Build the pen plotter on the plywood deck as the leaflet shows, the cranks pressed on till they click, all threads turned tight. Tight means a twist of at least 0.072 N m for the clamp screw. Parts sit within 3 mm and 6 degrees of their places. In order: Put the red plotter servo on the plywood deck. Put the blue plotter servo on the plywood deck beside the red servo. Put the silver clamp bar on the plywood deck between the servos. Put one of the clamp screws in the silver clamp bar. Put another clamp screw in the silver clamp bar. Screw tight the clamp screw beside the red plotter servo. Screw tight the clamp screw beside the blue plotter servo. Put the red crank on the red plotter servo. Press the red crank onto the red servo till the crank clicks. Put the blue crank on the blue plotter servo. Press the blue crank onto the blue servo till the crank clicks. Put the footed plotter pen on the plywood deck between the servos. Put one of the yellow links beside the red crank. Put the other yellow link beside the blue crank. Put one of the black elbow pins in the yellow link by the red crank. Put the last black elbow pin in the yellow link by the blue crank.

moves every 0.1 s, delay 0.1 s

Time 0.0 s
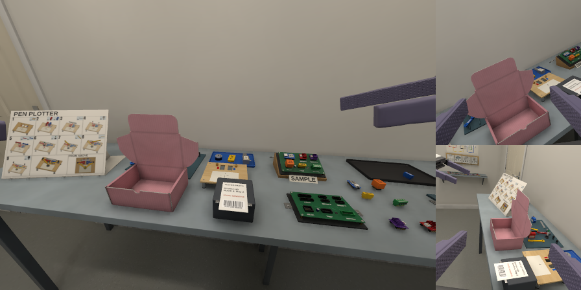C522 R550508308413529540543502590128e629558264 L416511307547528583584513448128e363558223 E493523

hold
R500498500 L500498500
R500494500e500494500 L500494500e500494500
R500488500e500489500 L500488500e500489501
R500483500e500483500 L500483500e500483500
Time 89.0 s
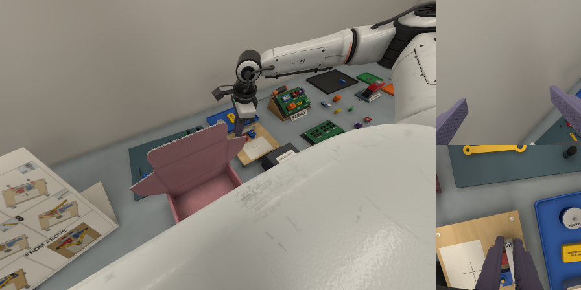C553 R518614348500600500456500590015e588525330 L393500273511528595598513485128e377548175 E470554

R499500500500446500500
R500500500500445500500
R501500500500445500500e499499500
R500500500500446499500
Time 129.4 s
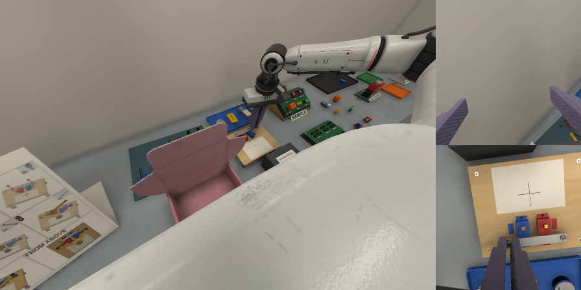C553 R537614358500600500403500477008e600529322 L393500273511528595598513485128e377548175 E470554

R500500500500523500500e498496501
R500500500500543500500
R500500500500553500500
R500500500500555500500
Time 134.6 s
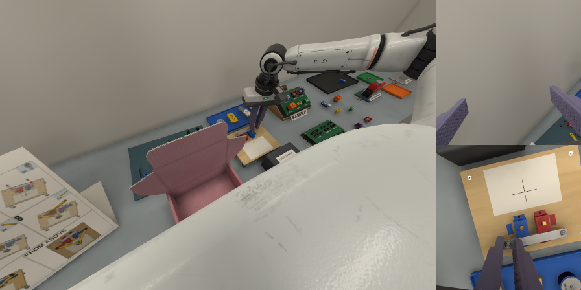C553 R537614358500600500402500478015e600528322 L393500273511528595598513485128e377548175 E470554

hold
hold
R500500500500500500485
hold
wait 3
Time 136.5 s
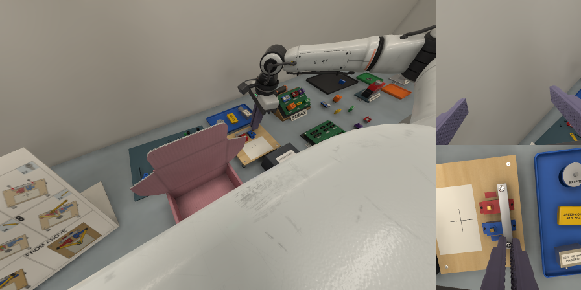C553 R537615358500600500496500600008e600529323 L393501273511528595598513485128e377549175 E470554

R500500500500554500500e501498499
R500500500501554500500
R500500500501555500500
R500500500500555500500
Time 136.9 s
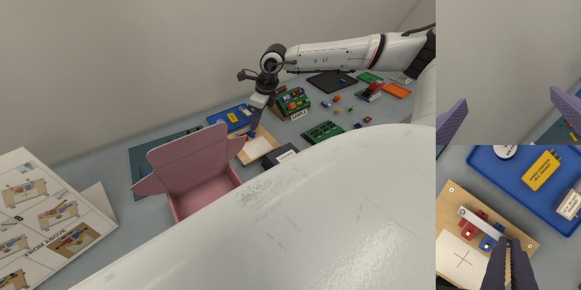C553 R537614358500600500577500563008e600528323 L393500273511528595598513485128e377548175 E470554

R500500500500554500500e500497500
R500500500500554500500
R500500500500555500500
R500500500500555500500
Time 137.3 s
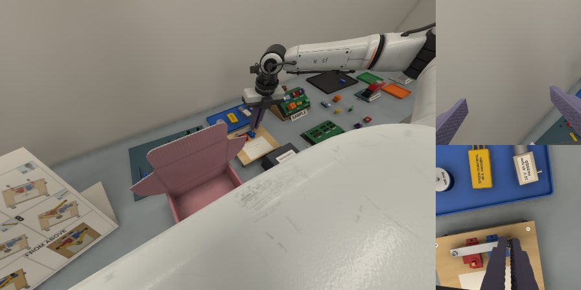C553 R537615358500600500600500497008e600529323 L393500273511528595598513485128e377548175 E470554

R500500500501555500500e501498499
R500500500501554500500
R500500500500554500500
R500500500500542501510
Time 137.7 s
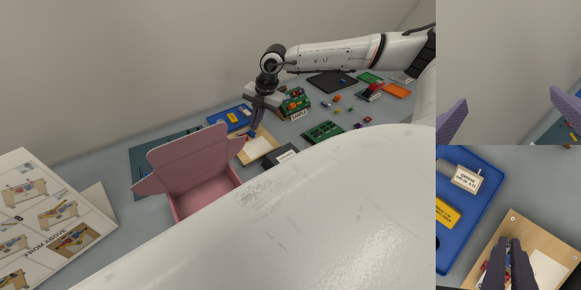C553 R537614358500600500566500425008e600528323 L393500273511528595598513485128e377548175 E470554

R500500500500521500507
hold
hold
hold
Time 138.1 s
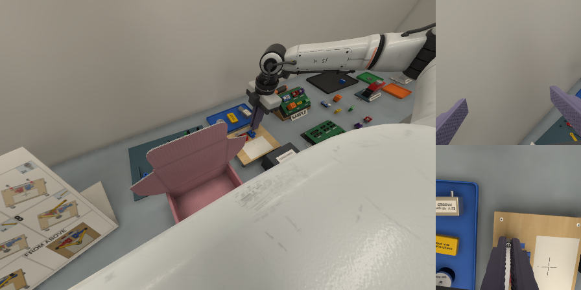C553 R537614358500600500542500409015e600528323 L393500273511528595598513485128e377548175 E470554

hold
R500500500500488500500
R500500500500466500500e500499500
R500500500500451500500
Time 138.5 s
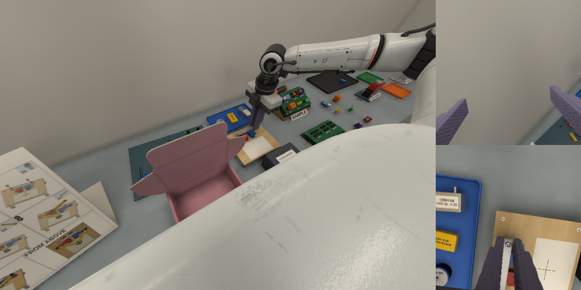C553 R537615358500600500570500428015e600529323 L393500273511528595598513485128e377548175 E470554

R500500501500446500500
R500500500500445500500e501499499
R500500500500445500500
R500500500500446500500
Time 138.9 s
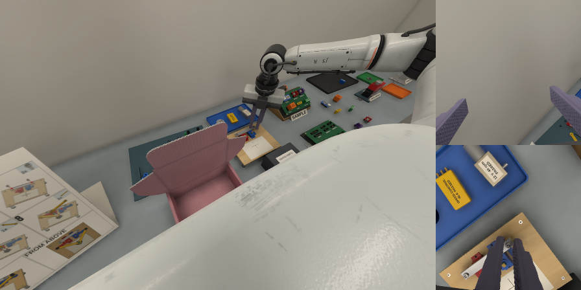C553 R536614358500600500600500492015e600528323 L393500273511528595598513485128e377548175 E470554

R500501500500446499500
R500500500500445500500e498497501
R500500500499445500500
R500500500500446500500
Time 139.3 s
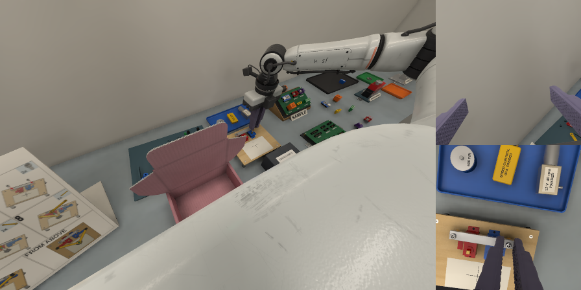C553 R537615359500600500574500567015e600528323 L393500273511528595598513485128e377548175 E470554

R500500499500446500500
R500500500500445500500
R500500501500445500500
R500500500500446500500e501498499
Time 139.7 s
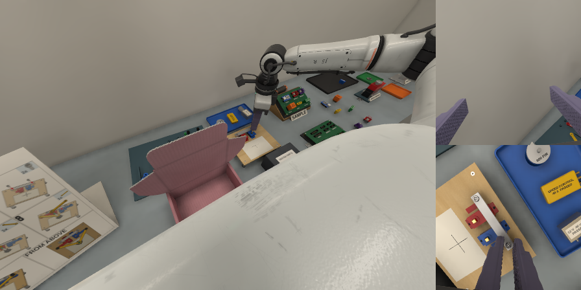C553 R537615358500600500492500600015e600529323 L393500273511528595598513485128e377548175 E470554

R500500500500446500500
R500499500500445499500
R501500500500445499500
R500500500500445500500e500499500
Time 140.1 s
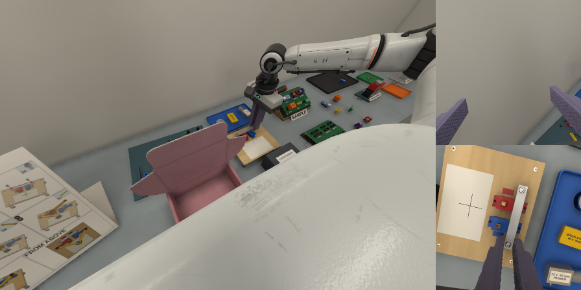C553 R537614358500600500421500562015e600529323 L393500273511528595598513485128e377548175 E470554

R500500500500446500500
R500500500500446500500
R500500500500445500500
R500500500500457500500
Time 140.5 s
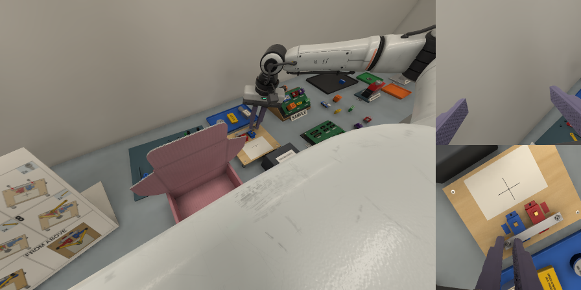C553 R537615358500600500400500495015e600529322 L393500273511528595598513485128e377549175 E470554

R500500500500480499500e498496501
R500500500500495499500
hold
hold
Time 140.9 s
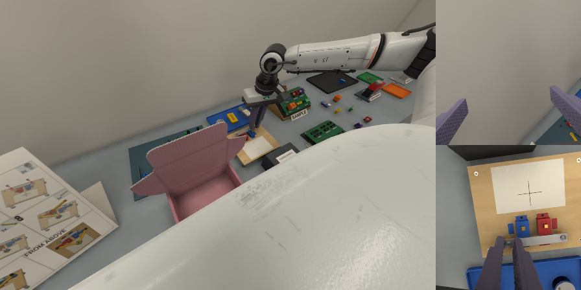C553 R537614358500600500403500477015e600528323 L393500273511528595598513485128e377548175 E470554

hold
R500500500500500500485
hold
hold
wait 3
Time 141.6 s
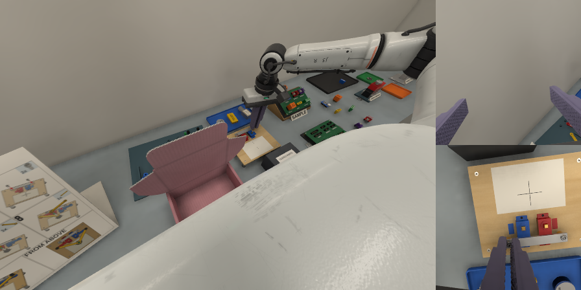C553 R537614359500600500403500477007e600528323 L393500273511528595598513485128e377548175 E470554

R500500500500504500500
R500500500500523500500
R500500500500543500500
R500500500500553501500
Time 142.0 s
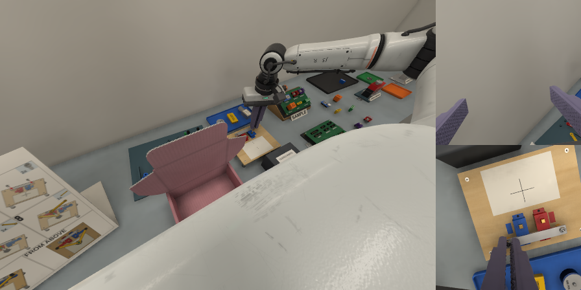C553 R537614358501600500400501510007e600528323 L393500273511528595598513485128e377548175 E470554

R500500500500555501500
R499500500500554500500e500497500
R499500500500554500500
R499500500500555501500
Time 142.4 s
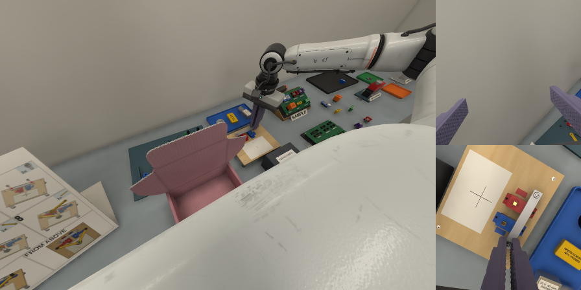C553 R537614358501600500439501579007e600528323 L393500273511528595598513485128e377548175 E470554

R499500500500555501500
R499500500500554500500e500498500
R499500500501554500500
R499500500501555500500
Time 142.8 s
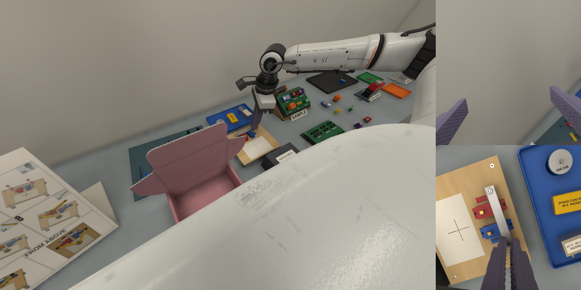C553 R537614358501600500516500599007e600528323 L393500273511528595598513485128e377548175 E470554

R499500500500555501500
R499500500500554501500e501498499
R499500500500554500500
R499500501500555500500
